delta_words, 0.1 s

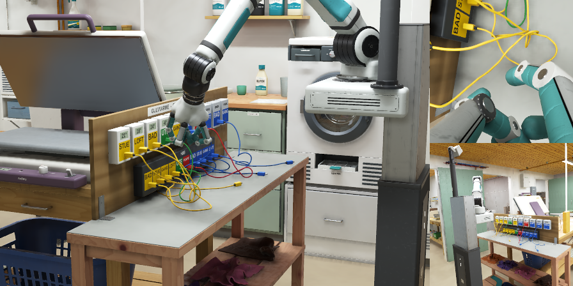R -89 350 1949, -19 87 45, 33 49 -81, 39, tips 0 28 100, 20 -6 147, 16 22 108, -16 22 108, -19 -6 147. Base. Camera 562, 0 18 98, 100 0 0

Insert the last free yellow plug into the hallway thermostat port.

R right 31 down 3 away 26 cw 9 close 1t500500500i500500500m500500500r500500499l500500500
